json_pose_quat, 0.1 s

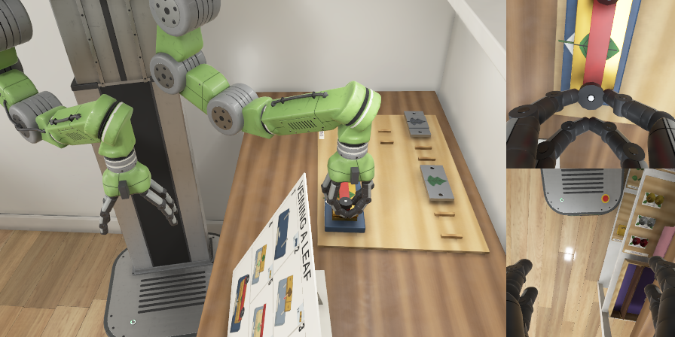R 316 38 92, 0 0 -100, 0 100 0, 126, tips 18 -74 147, 18 74 147, -18 74 147, -18 -74 147. L 349 492 75, 0 -1 -100, 12 99 0, 22, tips 19 19 145, 18 -19 146, -18 -6 145, -18 3 146. Base. Camera 1056 242 755, -79 6 -61, 12 99 -7
{"right": {"position": [0.316, 0.038, 0.092], "rotation": [0.001, 0.000, -1.000, 0.001], "gripper": 0.126, "thumb": [0.018, -0.074, 0.147], "index": [0.018, 0.074, 0.147], "middle": [-0.018, 0.074, 0.147], "ring": [-0.018, -0.074, 0.147]}, "left": {"position": [0.349, 0.492, 0.075], "rotation": [0.002, 0.059, 0.998, -0.002], "gripper": 0.022, "thumb": [0.019, 0.019, 0.145], "index": [0.018, -0.019, 0.146], "middle": [-0.018, -0.006, 0.145], "ring": [-0.018, 0.003, 0.146]}, "base": [0.000, 0.000, 0.000]}

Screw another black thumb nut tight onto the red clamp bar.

{"right": {"rotation": [0.000, 0.000, -1.000, 0.000]}, "left": {"position": [0.348, 0.491, 0.077], "rotation": [-0.001, 0.084, 0.996, 0.000], "gripper": 0.007, "thumb": [0.018, -0.011, 0.129], "index": [0.021, 0.026, 0.117], "middle": [-0.018, 0.036, 0.112], "ring": [-0.018, -0.040, 0.109]}}
